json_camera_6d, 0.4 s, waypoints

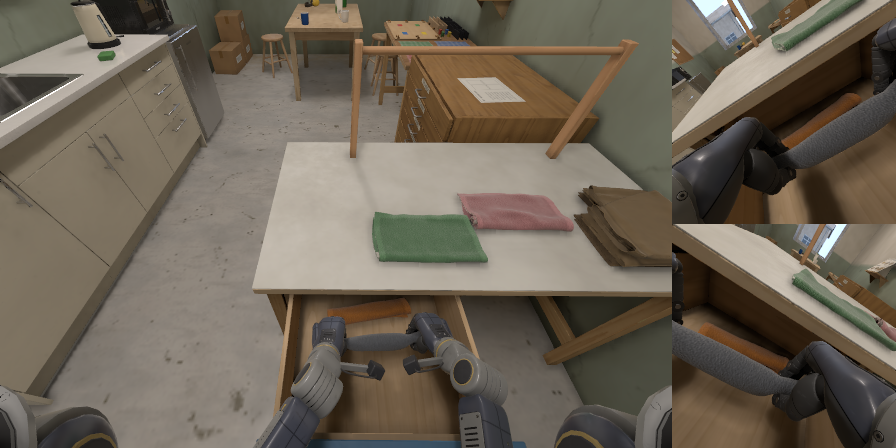R 197 292 687, -15 56 81, -1 -82 57, 8, tips 13 28 124, 22 51 126, 3 51 127, -13 48 123, -28 88 110. L 13 300 681, 15 56 81, 0 82 -57, 5, tips 15 -30 125, 22 -51 126, 4 -50 127, -13 -48 122, -28 -48 109. Base. Head 0 48. Camera 1415, 0 -67 -74
{"right": {"position": [0.197, 0.292, 0.687], "rotation": [-0.988, -0.077, -0.132, -0.012, -0.822, 0.570], "gripper": 0.008, "thumb": [0.013, 0.028, 0.124], "index": [0.022, 0.051, 0.126], "middle": [0.003, 0.051, 0.127], "ring": [-0.013, 0.048, 0.123], "little": [-0.028, 0.088, 0.110]}, "left": {"position": [0.013, 0.300, 0.681], "rotation": [0.989, -0.085, -0.120, 0.001, 0.822, -0.570], "gripper": 0.005, "thumb": [0.015, -0.030, 0.125], "index": [0.022, -0.051, 0.126], "middle": [0.004, -0.050, 0.127], "ring": [-0.013, -0.048, 0.122], "little": [-0.028, -0.048, 0.109]}, "base": [0.000, 0.000, 0.000], "head": [0.000, 0.838]}

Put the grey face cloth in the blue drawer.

{"right": {"position": [0.198, 0.325, 0.741], "rotation": [-0.989, -0.071, -0.129, -0.009, -0.847, 0.532], "gripper": 0.000, "thumb": [0.021, 0.074, 0.101], "index": [0.017, 0.023, 0.111], "middle": [0.006, 0.035, 0.118], "ring": [-0.012, 0.047, 0.122], "little": [-0.028, 0.088, 0.110]}, "left": {"position": [0.012, 0.333, 0.735], "rotation": [0.989, -0.080, -0.124, 0.002, 0.848, -0.529], "gripper": 0.000, "thumb": [0.021, -0.077, 0.100], "index": [0.017, -0.024, 0.111], "middle": [0.005, -0.034, 0.118], "ring": [-0.012, -0.047, 0.121], "little": [-0.028, -0.048, 0.109]}, "base": [0.000, 0.000, 0.000], "head": [0.001, 0.838]}
